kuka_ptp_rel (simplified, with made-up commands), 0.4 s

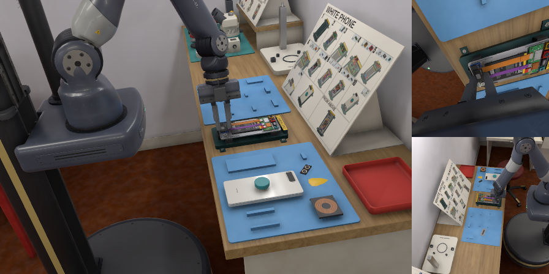R joints -10 44 113 -32 28 -51, 393 3 44, 1 -26 -97, 100 1 1, 19. Torso joints 505. Base. Camera 316 -914 593, 2 85 -53, 99 -10 -12

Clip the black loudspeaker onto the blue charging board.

PTP_REL {A1 -0.08, A2 -0.32, A3 0.11, A4 -0.06, A5 0.09, A6 0.07}
GRIP(34.1)
